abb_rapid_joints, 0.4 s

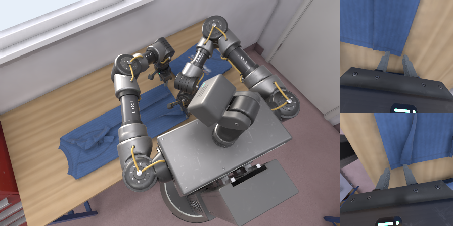R joints 97 -2 -112 128 -68 -7 -59, 325 -43 60, 0 0 -100, 100 10 0, 37. L joints 95 -9 -115 66 -68 15 83, 557 -21 60, 0 0 -100, 99 10 0, 36. Torso joints 714. Base. Camera -38 202 1021, 38 -16 -91, -43 -90 -2
T_ROB_R: MoveAbsJ [97.3,-1.7,-112.0,127.9,-67.9,-7.5,-58.9], vmax, fine, tool0;
T_ROB_R: g_MoveTo 36.5;
T_ROB_L: MoveAbsJ [95.3,-9.1,-115.2,66.4,-67.8,15.1,83.2], vmax, fine, tool0;
T_ROB_L: g_MoveTo 35.7;
Set_torso [714.2];
Set_base [0.0,0.0,0.0];

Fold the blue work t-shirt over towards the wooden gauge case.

T_ROB_R: MoveAbsJ [93.0,-1.8,-115.0,125.3,-67.5,-11.7,-61.6], vmax, fine, tool0;
T_ROB_L: MoveAbsJ [91.7,-10.2,-116.9,63.5,-65.9,13.3,82.1], vmax, fine, tool0;
Set_base [-0.2,0.0,0.0];
